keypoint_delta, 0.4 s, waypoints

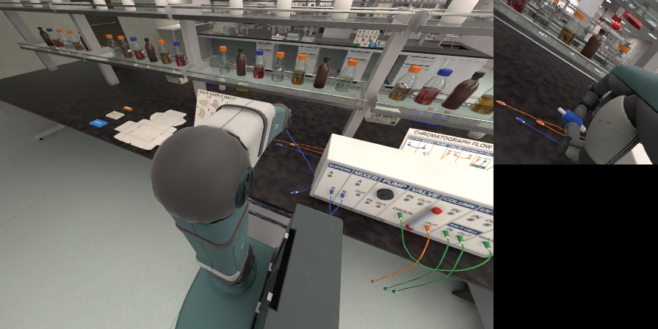R 138 392 602, 3 92 39, 51 -34 79, 0, tips 19 36 106, 19 57 107, 6 45 63. Base. Head -66 46. Camera 1559, 0 72 70, 100 0 0

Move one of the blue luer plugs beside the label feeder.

R479526526477499499473505492t501516492i503483489m500499500 B500500500 E501500
